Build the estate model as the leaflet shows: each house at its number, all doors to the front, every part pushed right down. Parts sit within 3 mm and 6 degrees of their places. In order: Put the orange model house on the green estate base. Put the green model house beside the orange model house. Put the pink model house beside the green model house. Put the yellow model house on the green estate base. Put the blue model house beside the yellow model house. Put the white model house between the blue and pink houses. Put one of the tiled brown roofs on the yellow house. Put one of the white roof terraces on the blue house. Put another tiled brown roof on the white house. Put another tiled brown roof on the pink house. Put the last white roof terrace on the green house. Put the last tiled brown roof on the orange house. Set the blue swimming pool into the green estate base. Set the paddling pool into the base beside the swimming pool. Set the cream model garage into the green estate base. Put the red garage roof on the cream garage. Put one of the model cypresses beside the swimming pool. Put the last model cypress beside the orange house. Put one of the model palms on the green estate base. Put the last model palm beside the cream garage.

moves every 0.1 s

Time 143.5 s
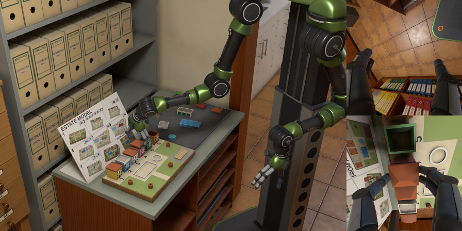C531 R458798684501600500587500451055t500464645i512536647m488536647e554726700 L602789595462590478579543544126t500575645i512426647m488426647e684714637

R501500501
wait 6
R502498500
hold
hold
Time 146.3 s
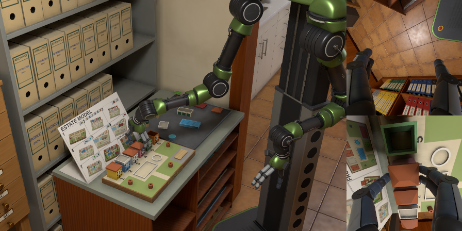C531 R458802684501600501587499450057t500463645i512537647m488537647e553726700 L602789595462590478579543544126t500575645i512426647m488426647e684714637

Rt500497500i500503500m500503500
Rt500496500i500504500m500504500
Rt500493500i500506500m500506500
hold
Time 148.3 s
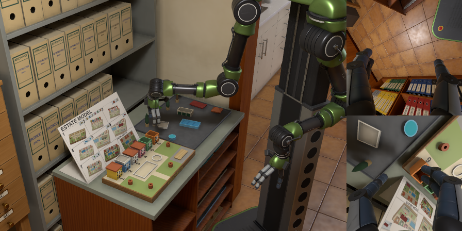C531 R477792731500600499531499405072t500455645i512544647m488544647e568729709 L602789595462590478579543544126t500575645i512426647m488426647e684714637

R530499570501532500500
R529500568501531500500
R527503563501529500500
R521514548501522500500
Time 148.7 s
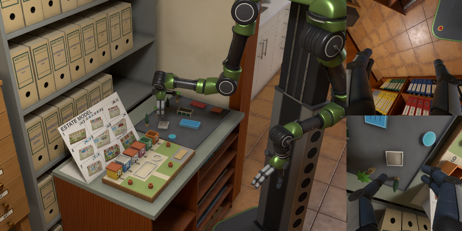C531 R486793754500600499495499400072t500455645i512544647m488544647e569730712 L602789595462590478579543544126t500575645i512426647m488426647e684714637

R514526532501515500500
R507540516
R503547506
R501540501
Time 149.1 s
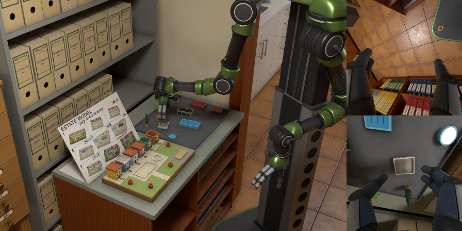C531 R489806760500600500486500401072t500455645i512544647m488544647e566729714 L602789595462590478579543544126t500575645i512426647m488426647e684714637

R501527499
R501513499
R501505499500500500500
hold
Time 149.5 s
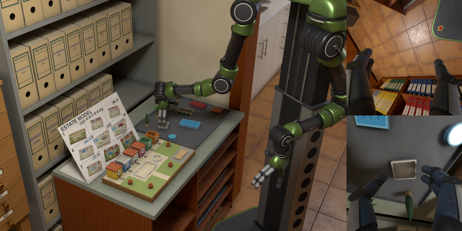C531 R489811759500600500486500401072t500455645i512544647m488544647e564729715 L602789595462590478579543544126t500575645i512426647m488426647e684714637

hold
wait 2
R500501500
R500508500
R500515500
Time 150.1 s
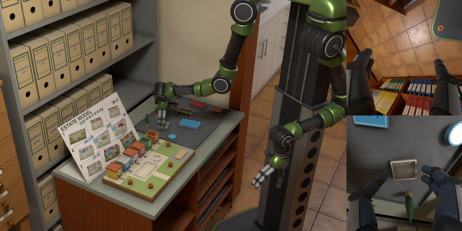C531 R488813759500600500486500401072t500455645i512544647m488544647e563728715 L602789595462590478579543544126t500575645i512426647m488426647e684714637

R501519500
R501518500
R501512500
R501506500
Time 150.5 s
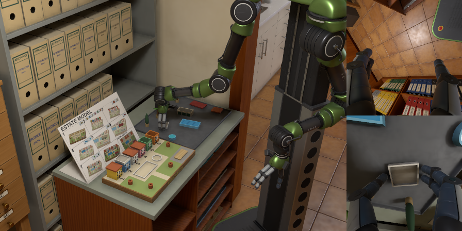C531 R489819760500600500486500401072t500455645i512544647m488544647e561728716 L602789595462590478579543544126t500575645i512426647m488426647e684714637

hold
hold
hold
Rt500509500i500492500m500492500
Rt500502500i500499500m500499500
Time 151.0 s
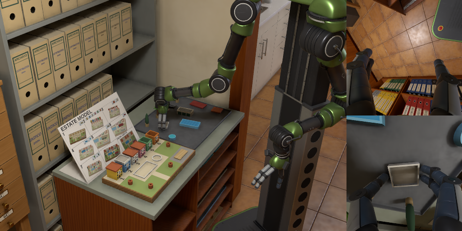C531 R489819760500600500486500401065t500459645i512541647m488541647e560728716 L602789595462590478579543544126t500575645i512426647m488426647e684714637

Rt500506500i500495500m500495500
Rt500505500i500495500m500495500
Ri500495500m500495500
Rt500505500i500495500m500495500
Rt500502500i500498500m500498500
Rt500507499i500495499m500495499
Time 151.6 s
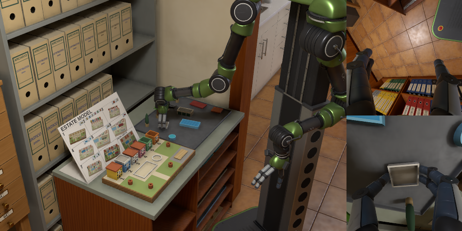C531 R489819760500600500486500401056t500464645i512537647m488537646e561728716 L602789595462590478579543544126t500575645i512426647m488426647e684714637

Rt500512498i500491499m500492499
Rt500513498m500491499
Rt500513498i500490499m500490499
hold
Ri500489498
Rm500489498
hold
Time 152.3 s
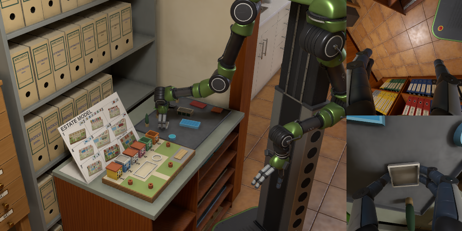C531 R489819760500600500486500401055t500464645i512536647m488536647e561728716 L602789595462590478579543544126t500575645i512426647m488426647e684714637

hold
R500494499
R499487496500498500500
R494472483500491500500
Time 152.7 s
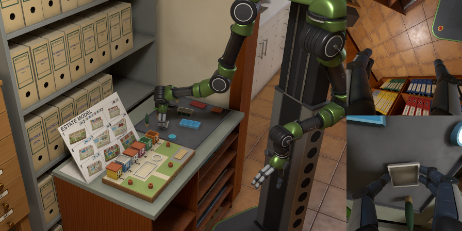C531 R488816759500600500487500401055t500464645i512536647m488536646e561728716 L602789595462590478579543544126t500575645i512426647m488426647e684714637

R489457468500483500500
R483447450500472500500
R478444437500464500500
R475455429500459500500
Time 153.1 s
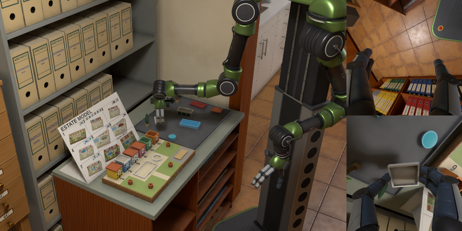C531 R482799742500600501520501402055t500464645i512536647m488536646e569730711 L602789595462590478579543544126t500575645i512426647m488426647e684714637

R473470425499458500500
R473485425499457500500
R472494425499457500500
R472498427499459500500
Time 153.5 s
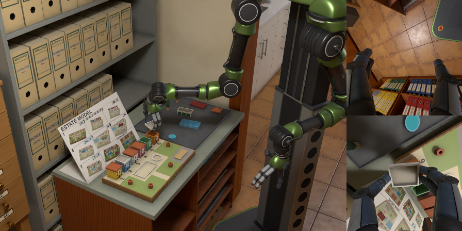C531 R474794720500600501559500420055t500464645i512536647m488536646e570730708 L602789595462590478579543544126t500575645i512426647m488426647e684714637

R474499432499462500500
R481500448499470501500
R488502465499480501500
R495507482
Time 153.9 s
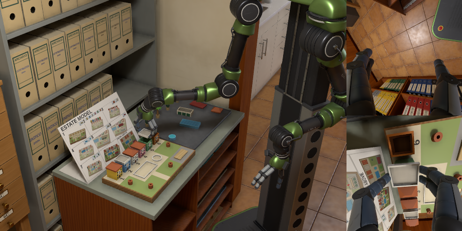C531 R467794700500600501586500448055t500464645i512536647m488536646e567729706 L602789595462590478579543544126t500575645i512426647m488426647e684714637

R498510493499496500500
R500510499
R500507500
R500504500
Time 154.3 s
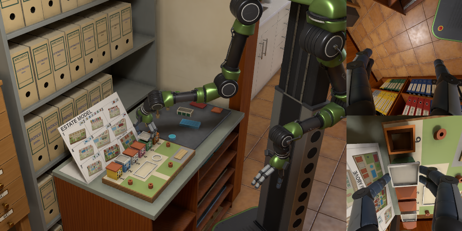C531 R466797699500600500587500450055t500464645i512536647m488536646e566729706 L602789595462590478579543544126t500575645i512426647m488426647e684714637

hold
hold
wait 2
R501500501500499501500
R500501501
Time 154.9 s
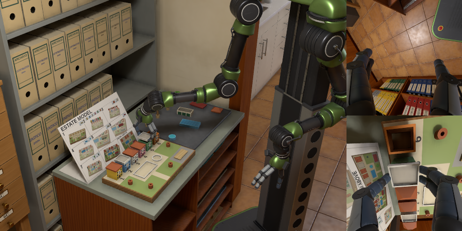C531 R466798699500600500587500450055t500464645i512536647m488536646e566729706 L602789595462590478579543544126t500575645i512426647m488426647e684714637

R500503501
R500505500
R500506500
R501506500
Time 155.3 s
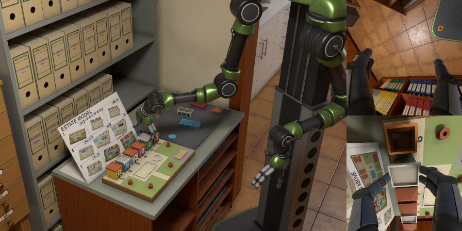C531 R466800699500600500587500451055t500464645i512536647m488536646e565729706 L602789595462590478579543544126t500575645i512426647m488426647e684714637

R501506500
R501506500
hold
R501502500
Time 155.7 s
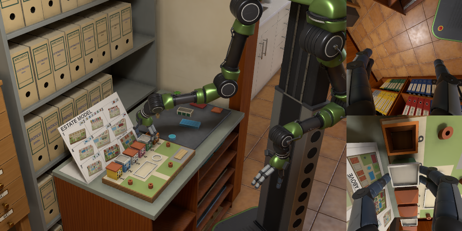C531 R466801699500600500587500451055t500464645i512536647m488536646e565729706 L602789595462590478579543544126t500575645i512426647m488426647e684714637

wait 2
Rt500506499i500495500m500495500
Rt500501500i500500501m500500501
Rt500499500i500502500m500502500
Rt500497500i500502500m500502500
Rt500496500i500503499m500503499
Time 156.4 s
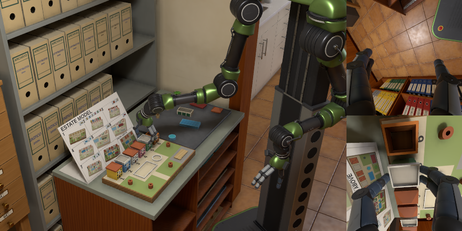C531 R466802699499600500587500451059t500462645i512538647m488538647e565729706 L602789595462590478579543544126t500575645i512426647m488426647e684714637

Rt500492500i500506500m500506500
Ri500505500m500505500
Rt500496500
hold
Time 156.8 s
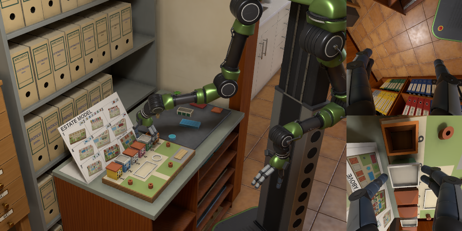C531 R466802699499600500587500451071t500455645i512544647m488544647e565729706 L602789595462590478579543544126t500575645i512426647m488426647e684714637

hold
R500496500
R500491500
R503482503500502500500
R508473507500505500500
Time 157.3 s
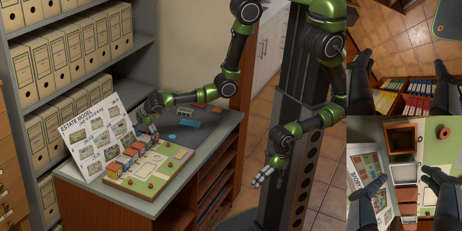C531 R467798699499600500586500450071t500455645i512544647m488544647e566729706 L602789595462590478579543544126t500575645i512426647m488426647e684714637

R519472518500515500500
R534480532500527500500
R546490545500539500500
R555496553500546500500
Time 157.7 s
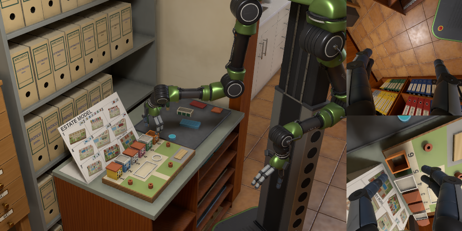C531 R478792710499600500566500425071t500455645i512544647m488544647e574730708 L602789595462590478579543544126t500575645i512426647m488426647e684714637

R558499557500549500500
R560500559500550499500
R560500559500551499500
R560500559500551500500
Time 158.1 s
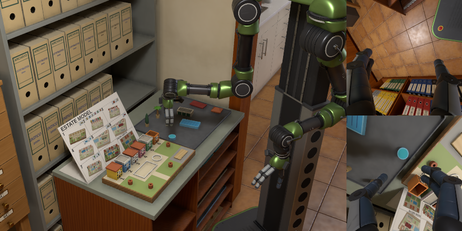C531 R497792730499600499513499401071t500455645i512544647m488544647e585730709 L602789595462590478579543544126t500575645i512426647m488426647e684714637

R560500559501551500500
R560500559501551500500
R560500559501551500500
R561501558501551501500
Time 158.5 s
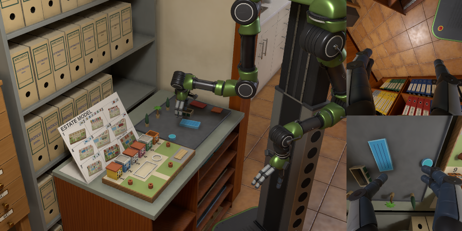C531 R517792751497600500455499411071t500455645i512544647m488544647e591730706 L602789595462590478579543544126t500575645i512426647m488426647e684714637

R560500558501550501500
R560500558501550501500
R560500559501551501500
R560500559502551501500
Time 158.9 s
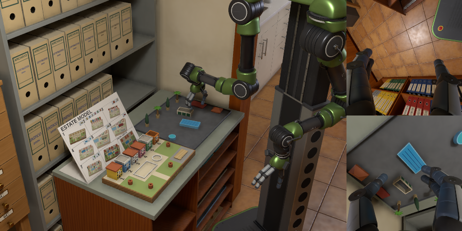C531 R537792771495600502413497451071t500455645i512544647m488544647e589730703 L602789595462590478579543544126t500575645i512426647m488426647e684714637

R560500559502551501500
R561500559502551501500
R560500558501550501500
R557501556501548501500
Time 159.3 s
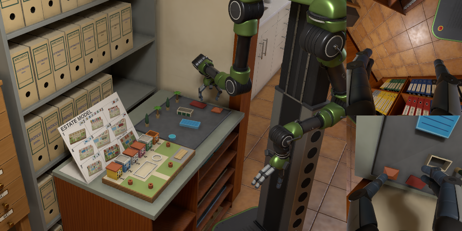C531 R557792791495600506400495508071t500455645i512544647m488544647e581731710 L602789595462590478579543544126t500575645i512426647m488426647e684714637

R548507548499540500500
R535518535497529499500
R521531521496517498500
R510543509496508498500
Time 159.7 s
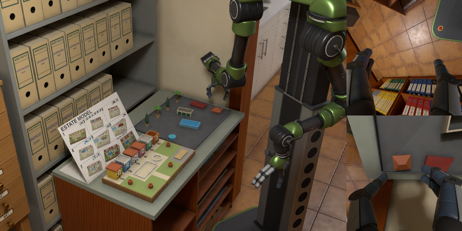C531 R568799802498600504408497540071t500455645i512544647m488544647e577729724 L602789595462590478579543544126t500575645i512426647m488426647e684714637

R503543502496503498500 L500500499
R501533499
R500519499498500499500
R500509499
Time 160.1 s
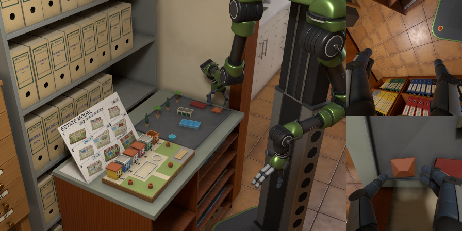C531 R568810803500600500409500541071t500455645i512544647m488544647e575728731 L602789595462590478579543544126t500575645i512426647m488426647e684714637

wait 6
R500500499
hold
hold
hold
R500502498
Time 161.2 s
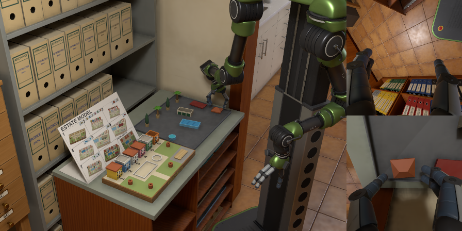C531 R568811803500600500409500541071t500455645i512544647m488544647e575728731 L602789595462590478579543544126t500575645i512426647m488426647e684714637

R500511498
R501520498
R501523499
R501520499
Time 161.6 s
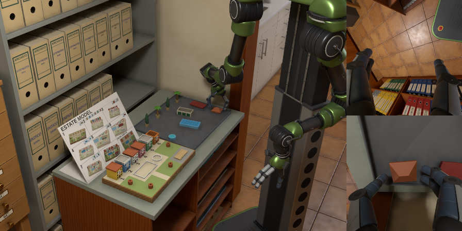C531 R568816802500600500409500541071t500455645i512544647m488544647e575727733 L602789595462590478579543544126t500575645i512426647m488426647e684714637

R500512499
hold
R500501499
hold
Rt500504500i500496500m500496500
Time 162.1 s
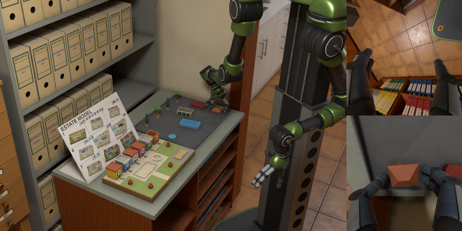C531 R568819802500600500409500541071t500455645i512544647m488544647e574727734 L602789595462590478579543544126t500575645i512426647m488426647e684714637

Rt500512500i500488500m500488500
Rt500504500i500497500m500497500
Rt500502500i500498500m500498500
Rt500502500i500498500m500498500
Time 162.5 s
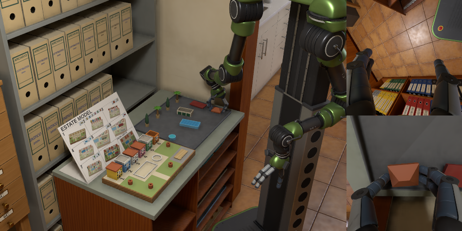C531 R568819802500600500409500541057t500463645i512537647m488537647e574727734 L602789595462590478579543544126t500575645i512426647m488426647e684714637

Rt500508499i500494499m500494499
Rt500512498i500490499m500490499
Rt500513498i500490499m500490499
Ri500489499m500489499
hold
Rt500512498
Ri500490498
hold
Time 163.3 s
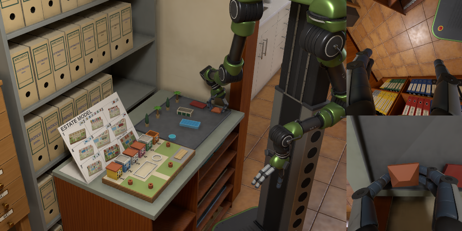C531 R568819802500600500409500541055t500464645i512536647m488536647e574727734 L602789595462590478579543544126t500575645i512426647m488426647e684714637

hold
R499495499
R497487497500498500500
R488472488500489500500
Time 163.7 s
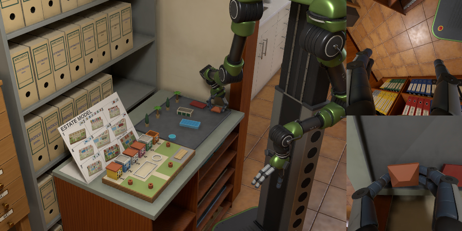C531 R568817802500600500408500540055t500464645i512536647m488536647e574727733 L602789595462590478579543544126t500575645i512426647m488426647e684714637

R476457478500478500500
R462447464500465500500
R452445454500456500500
R446455447500450500500
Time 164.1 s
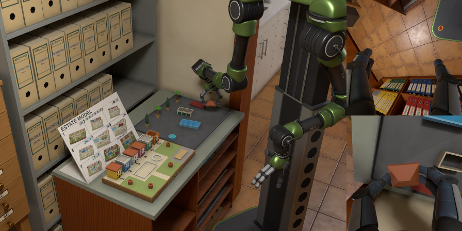C531 R555800790500600500400500500055t500464645i512536647m488536647e577730718 L602789595462590478579543544126t500575645i512426647m488426647e684714637

R444470445500447500500
R444484446500446500500
R443494447499446501500
R443498447499447501500
